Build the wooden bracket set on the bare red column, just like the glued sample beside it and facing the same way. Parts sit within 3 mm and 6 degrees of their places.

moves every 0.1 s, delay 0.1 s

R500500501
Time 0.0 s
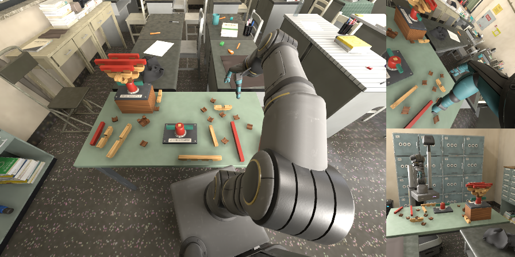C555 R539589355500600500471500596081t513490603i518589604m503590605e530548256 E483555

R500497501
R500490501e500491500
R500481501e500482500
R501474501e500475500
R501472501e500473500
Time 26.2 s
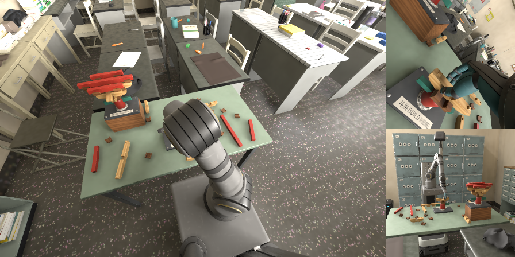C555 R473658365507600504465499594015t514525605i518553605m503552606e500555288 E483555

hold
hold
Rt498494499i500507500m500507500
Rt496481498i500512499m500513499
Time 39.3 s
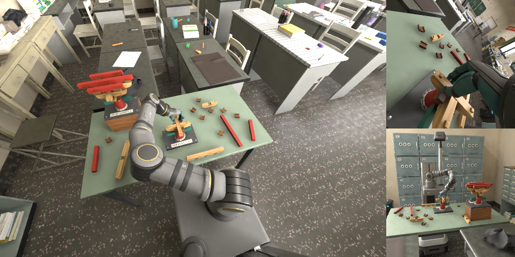C555 R477659374501600497593500536015t514526606i518554606m503553606e468597288 E483555

hold
Rt497486499i500512500m500513500
Rt496480498i499513500m500513499
Rt497481498m500512499
Rt498489498i500507499m500507499
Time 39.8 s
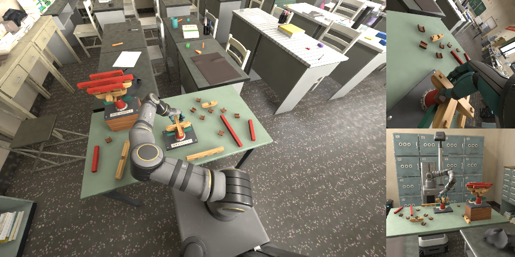C555 R477659374501600497593500536031t512518605i517561606m503561606e468597288 E483555

Rt499501500i501500499m500501500
Rt500506500m500498500
Rt500507501i500498500
hold
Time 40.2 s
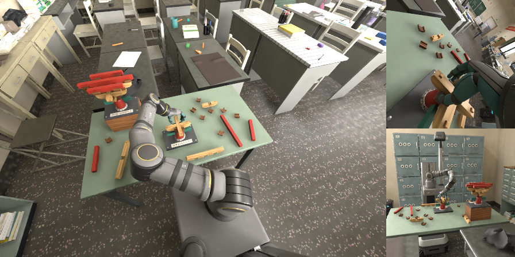C555 R477659374501600497593500536043t511510604i518566605m503566605e468597288 E483555

Ri500499500
Rt500502500
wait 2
R501490500t502495500i500504500m500504500
R501481500
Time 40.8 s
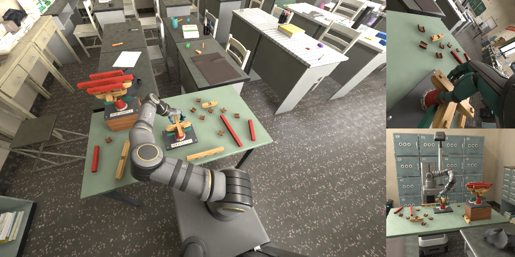C555 R477659374501600497593500536036t511516604i518564605m503564605e468597288 E483555

R500476500500495500500
R499477499500490500500
R496478497500483500500
R493479495500480500500t500499500
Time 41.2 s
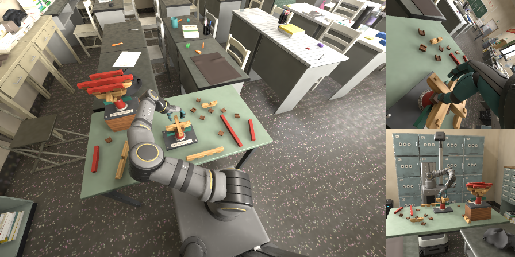C555 R476652374501600498592500540045t513511604i518568605m503568605e468593286 E483555

R489483491500477500500
R486486489500476500500
R483490487500476500500
R482493486500476500500
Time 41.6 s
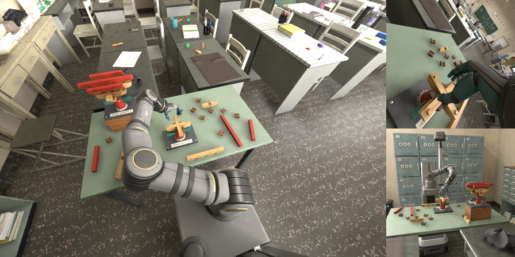C555 R473646372501600498579500562045t513510604i518568605m503568605e469586278 E483555

R482497486500476500500e505487475
R482499485500476500500
R482501485500477500500
R482503485500477500500
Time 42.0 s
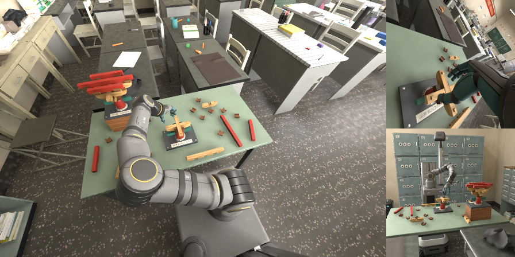C555 R467645367502600499558500581046t513510604i518568605m503568605e471581270 E483555

R482504485500476500500
R482505485500476501500
R482506484500476501500
R483507485500476501500
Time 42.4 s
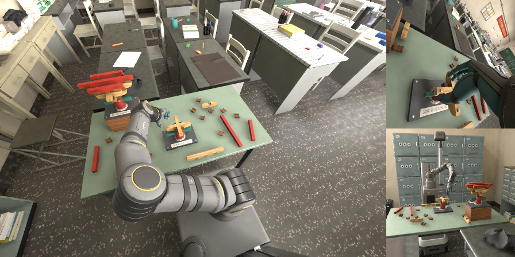C555 R460646361503600499533500594046t513510604i518568605m503568605e475576264 E483555

R483508485500476500500
R484508485500476500500
R484509485500476501500
R485509485500476501500
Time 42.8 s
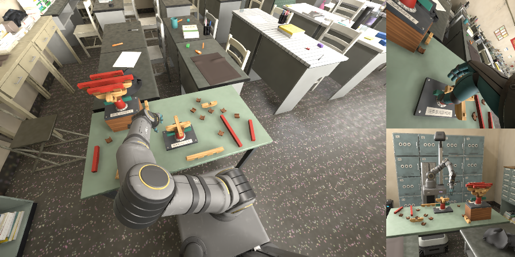C555 R454649356502600500506500600046t513510604i518568605m503568605e480570263 E483555

R485510485499476501500
R486510485499476500500
R486511485499476500500
R486512485500476501500
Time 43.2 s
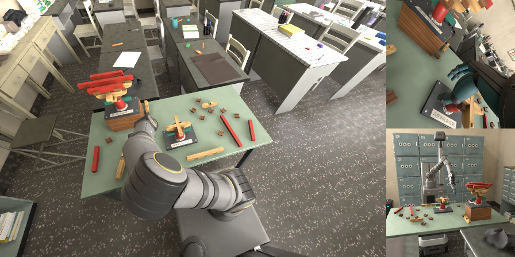C555 R449652351502600500478500597046t513510604i518568605m503568605e486563266 E483555

R486513485500477501500
R487513486500477501500
R488513486499476501500
R488514486499476501500
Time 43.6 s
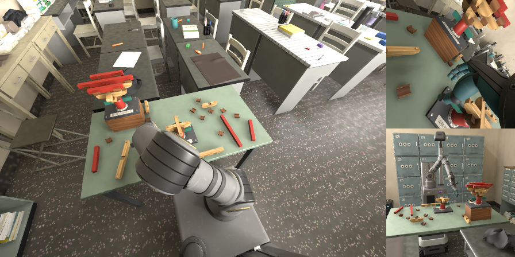C555 R444657345502600501452500588046t513510604i518568605m503568605e491558275 E483555

R488514486500476501500
R489514487500476501500
R490516487499476501500
R491517488499476501500
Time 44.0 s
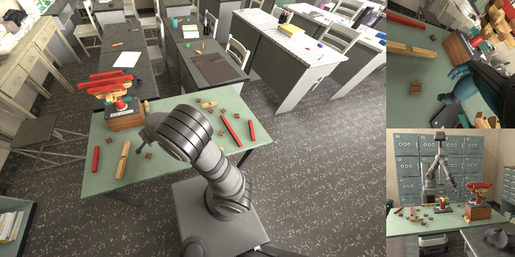C555 R440662341501600501429500571046t513510604i518568605m503568605e497556288 E483555

R492519488499476501500
R493520489499476501500
R495522491499476500500
R496523493499476500500
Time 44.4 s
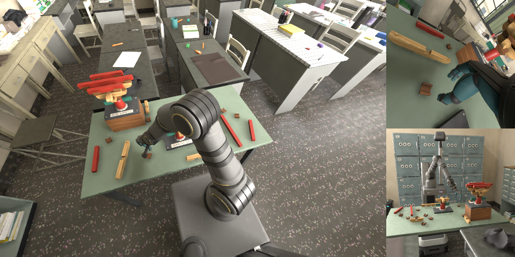C555 R437668337501600502414500551046t513510604i518568605m503568605e502559302 E483555

R498523494499477500500
R499521496499479501500
R500517498499483501500
R501512500499487501500
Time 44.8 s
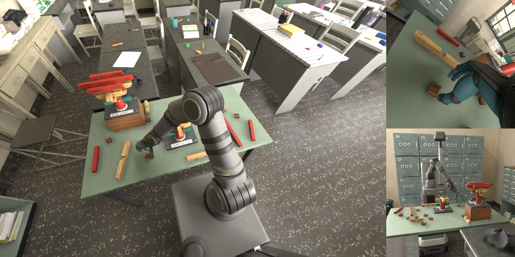C555 R436676334501600501403501523046t513510604i518568605m503568605e508567316 E483555

R501507500
hold
hold
hold
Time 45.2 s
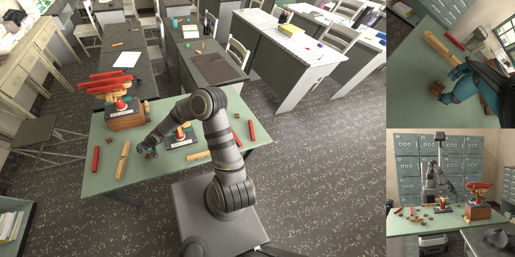C555 R436679334500600501401500512046t513510604i518568605m503568605e511572322 E483555

hold
R501506500
R501512500
R501517500
R501519501500499500500
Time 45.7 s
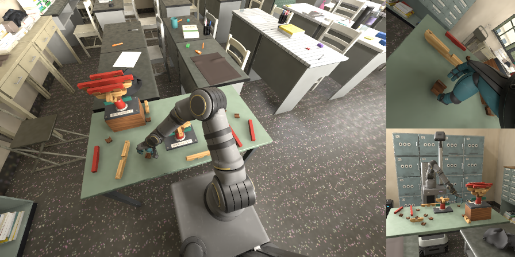C555 R436681334500600500401500512046t513510604i518568605m503568605e511574323 E483555

R501517500
R501515500
R501509500
hold
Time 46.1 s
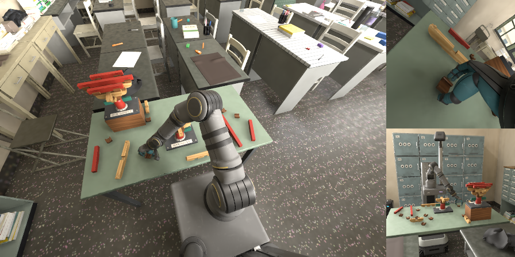C555 R436687333500600500401500511046t513510604i518568605m503568605e509578325 E483555

hold
hold
Rt501507500i500494500m500494500
Rt501510500i500492500m500492500
hold
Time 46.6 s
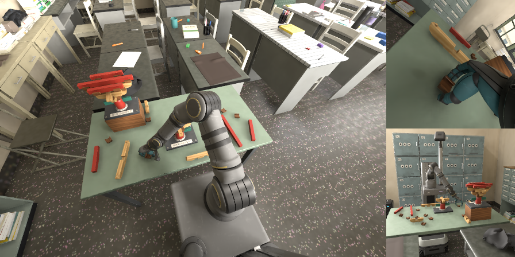C555 R436688334500600500401500511045t513510604i518568605m503568605e508578325 E483555

Ri500496500m500496500
Rt500503500
Rt500505500i500498500m500498500
Rt501507500i500497500m501497500
Rt501509499i500496499
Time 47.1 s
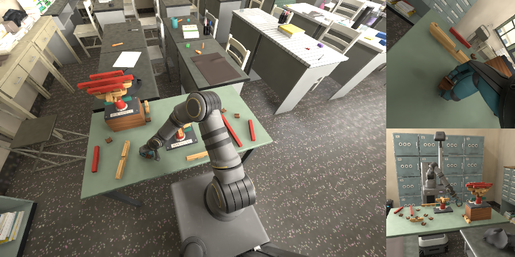C555 R436688334500600500401500511029t514519605i518561606m503561606e508578325 E483555

Rt501510499i500495499m501496499
Rt500510497i500494498
Rt500511497m499495498
hold
hold
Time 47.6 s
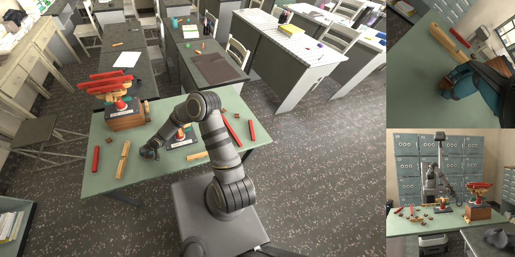C555 R436688334500600500401500511028t514520605i518560605m504560606e508578325 E483555

R500494500
R500487500500501500500
R501477501500504500500
R501471502500507500500
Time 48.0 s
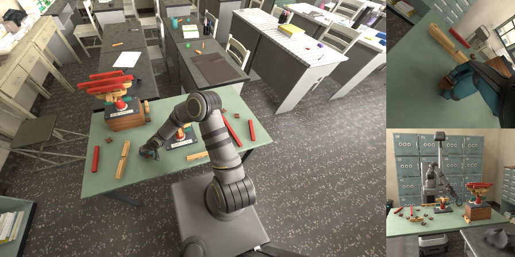C555 R436687333500600500401500511028t514520605i518560605m503560605e509577324 E483555

R502468504500510500500
R503468505500511500500
R503477504
hold
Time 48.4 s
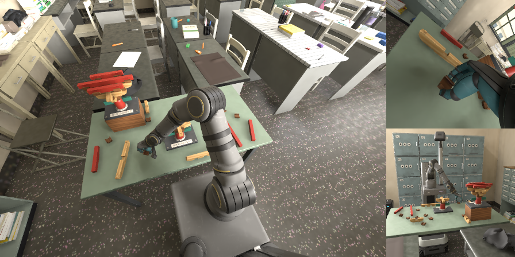C555 R436677335500600501402500521028t514520605i518560605m503560605e509569318 E483555

hold
hold
R500499501
hold
R503491504500503500500
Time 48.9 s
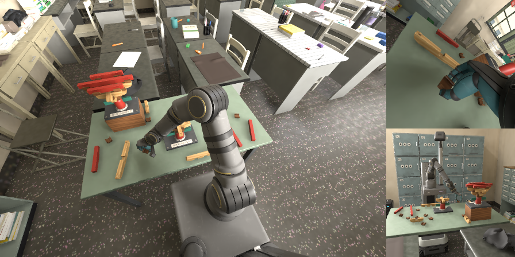C555 R436674335500600500403500524028t514520605i518560605m503560605e510566316 E483555

R506477510500509500500
R513463519500515500500
R520454528500520499500
R529452535500523499500
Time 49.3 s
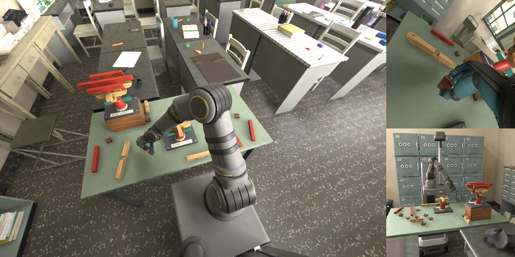C555 R438668338500600501405500532028t514520605i518560605m503560605e512562312 E483555

R536454540500524499500
R542460541500524500500
R547467542500524499500
R552473541500524499500
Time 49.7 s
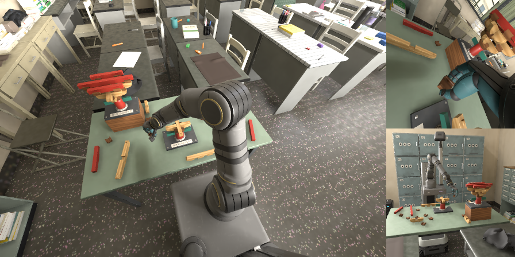C555 R447654349501600500415501553027t514520605i518560605m503560605e518554302 E483555

R556479539500525499500
R560485535500525499500
R564491532500525500500
R565499526500524500500
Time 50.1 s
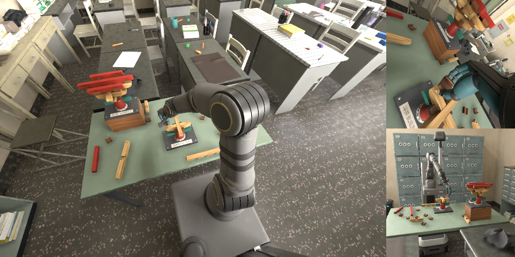C555 R467645364502600500437501577027t514520605i518560605m503560605e522550295 E483555

R564506519500523500500
R553512511500519499500
R538516505500514499500
R523515501500508499500
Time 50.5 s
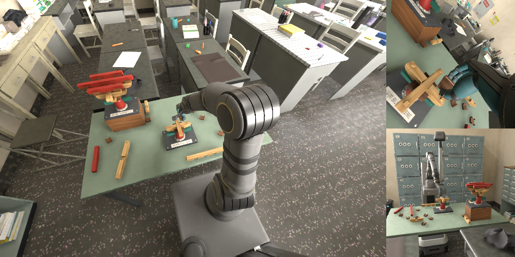C555 R487646371501600499460501591027t514520605i518560605m503560605e524549293 E483555

hold
R505504500500502500500
hold
hold
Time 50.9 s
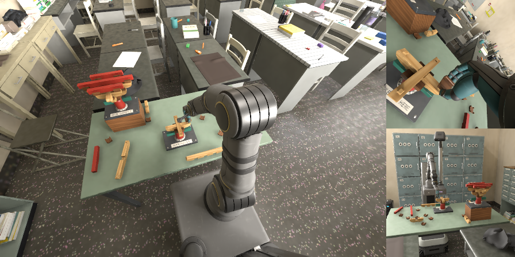C555 R493650371502600499466502594027t514520605i518560605m503560605e523550293 E483555

hold
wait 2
R499500501
hold
hold
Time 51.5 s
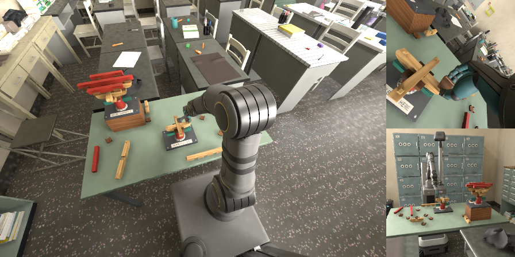C555 R493650371502600499467502594027t514520605i518560605m503560605e523550294 E483555

hold
hold
R501503500
R501506500
R501508500
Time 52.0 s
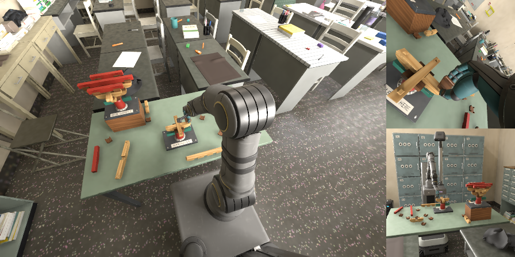C555 R493651371502600499467502594027t514520605i518560605m503560605e523550294 E483555

R500508501
R500508501
R500507500
hold
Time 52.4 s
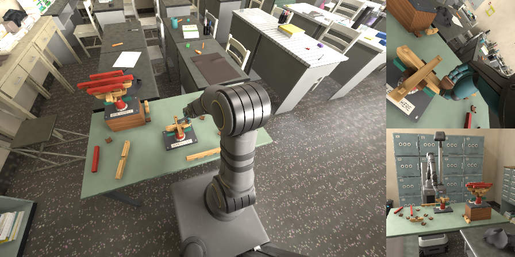C555 R493653371502600499467502594027t514520605i518560605m503560605e522550296 E483555

hold
hold
hold
Rt497487500i500511500m500511500
Rt496482499i500517499m500515499
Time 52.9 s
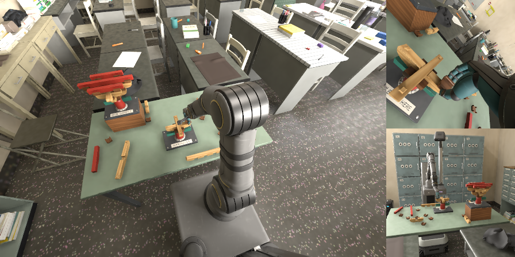C555 R493654371502600499467502594028t514520605i518561605m503560605e522551296 E483555

Rt497482499i499518499m500515499
R501500501t498491499i500506500m500506500
Rt500502500i500496501m500498501
Rt500506500i500493501m500495501
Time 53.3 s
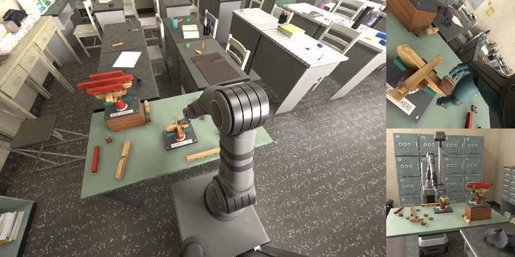C555 R493654371502600499467502594060t510503604i518577605m503575605e522551296 E483555

hold
Rt500504500i500497500
hold
hold
R500491501t502499500
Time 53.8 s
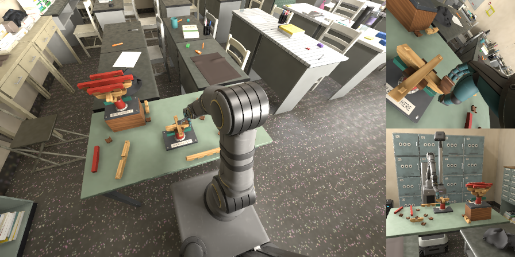C555 R493654371502600499467502594048t511510604i518570605m503570606e522551296 E483555

R499482503500502500500
R499475514500508500500
R499476526500514500500
R501484541500519500500
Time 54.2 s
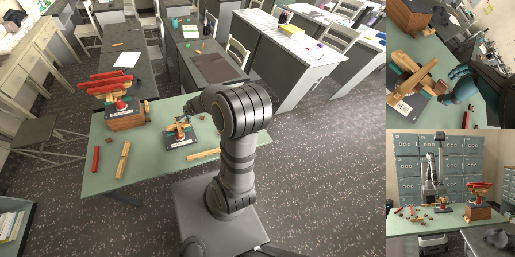C555 R492649373502600499471502596049t512509604i518570605m503570606e522550294 E483555

R503494551500522500500
R505505556501523500500
R506514556501523500500
R507521554501523500500
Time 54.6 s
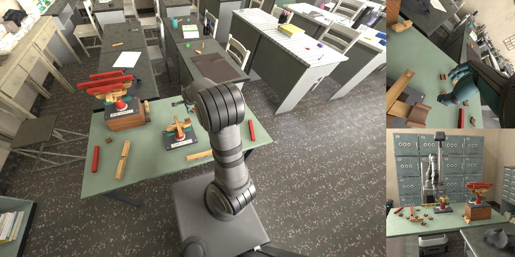C555 R493646387501600498493502600049t513509604i518570605m503570606e514554300 E483555

R509526552501524500500
R510531550502524500500
R510535547502524500500
R510539543502523500500
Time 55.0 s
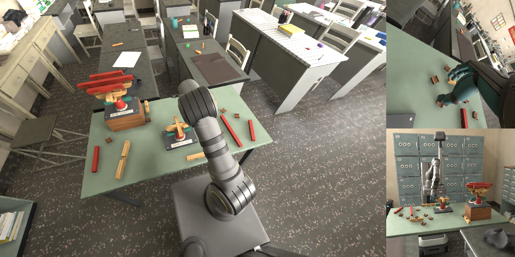C555 R496656407501600498524502597049t513509604i518570605m503570606e504567313 E483555

R510543539501523501500
R509545532501523501500
R509545525501521500500
R506539516501517500500
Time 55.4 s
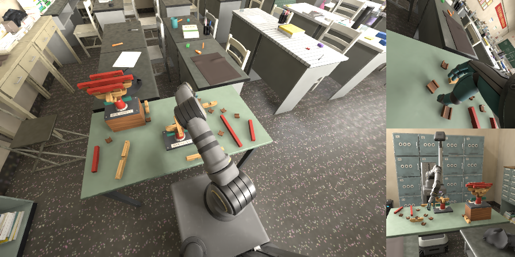C555 R499669420500600498549501587049t513509604i518570605m503570606e499586324 E483555

R505531508501512500500
R503519503501507500500
hold
hold
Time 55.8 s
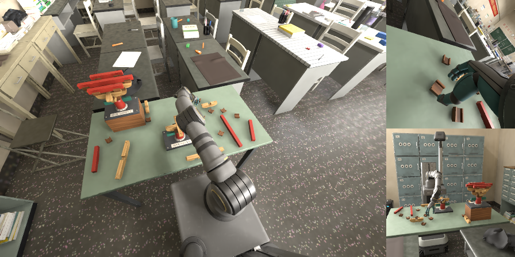C555 R500679423500600499560501580049t513509604i518570605m503570606e498601329 E483555

hold
hold
R500505500
R500511501
R500517501
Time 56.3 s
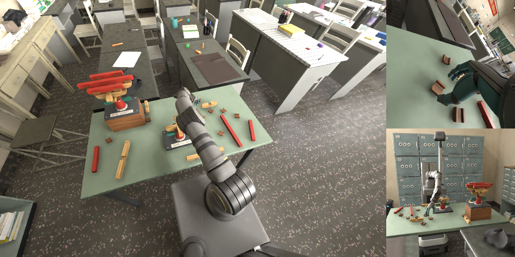C555 R500680423500600500560500580049t513509604i518570605m503570606e498602329 E483555

R500519501
R500518500
R500515500
R501509500
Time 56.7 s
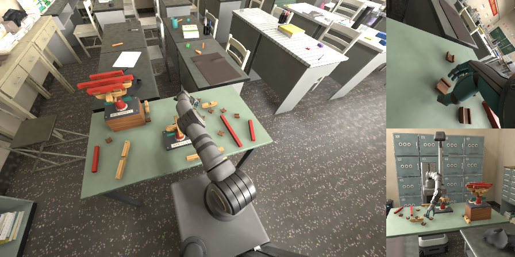C555 R500685423500600499560500580049t513509604i518570605m503570606e499607330 E483555

hold
hold
hold
R500500499t501508500i500494500m501494500
Rt502512501i500490500m501490500
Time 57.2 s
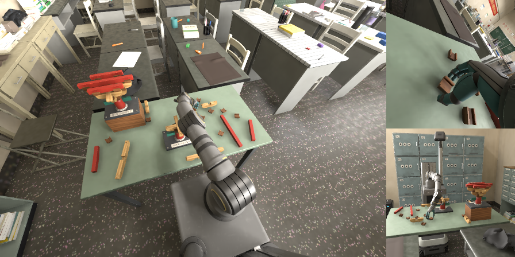C555 R500688423500600500560500580049t513509604i518570605m503570606e499609330 E483555

hold
Rt501506500
hold
Rt500504499i500498500m499498499
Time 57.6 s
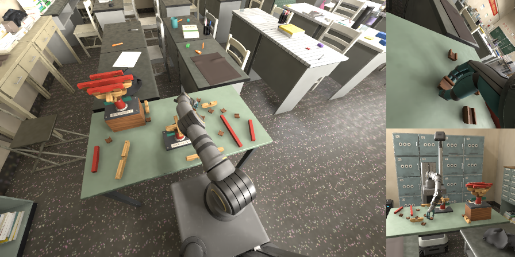C555 R500688423500600500560500580030t514519605i518561605m504561606e499608330 E483555

Rt500506499i500497500m499497499
Rt500508498i501496499m499496498
Rt500509498i501495499m500495498
Rt500510498i501494499m500495499
